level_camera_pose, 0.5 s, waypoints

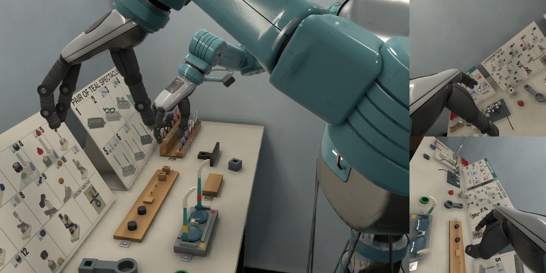R -80 378 858, -6 100 6, -81 -1 -58, 25, tips 15 19 125, 15 74 126, 7 43 74. L -130 184 476, 0 100 0, 100 0 -3, 96, tips 15 12 123, 21 -106 124, 4 -106 125. Base. Camera 1361, 0 41 91, 100 -1 0
R480595464494600506419499442025t500500500i500500500m500500500 L468546369500600500600500497096t500500500i500500500m500500500 B500500500

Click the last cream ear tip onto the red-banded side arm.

R479594465495600507416500446024i500499500
